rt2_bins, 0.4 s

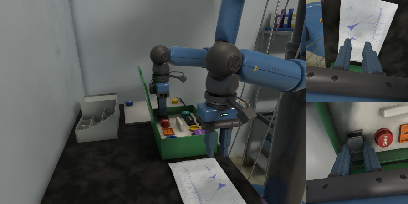R 434 -90 85, 0 0 -100, 2 100 0, 27. L 367 282 122, 0 0 -100, 100 -2 0, 26. Base. Camera 581 717 432, -13 -93 -35, -99 16 -5

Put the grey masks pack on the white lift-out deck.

0 127 127 117 130 128 130 187 128 128 128 128 128 128 185 128 128 128
